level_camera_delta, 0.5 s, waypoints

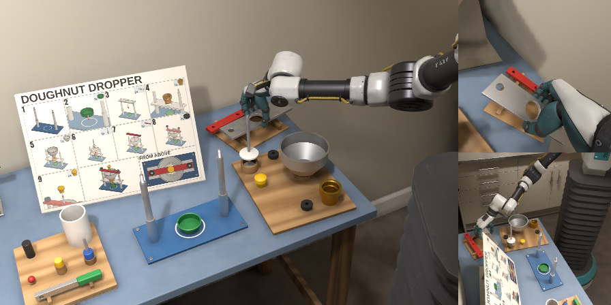R 25 934 1299, 0 100 0, -62 0 78, 53, tips 16 13 124, 21 80 125, 4 81 125, -13 80 122, -28 88 110. Base. Camera 1000, -3 63 78, 100 5 0

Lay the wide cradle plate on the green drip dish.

R489410467500502499485t501523496i500486498m500493498r500497500l500501500 B500500500
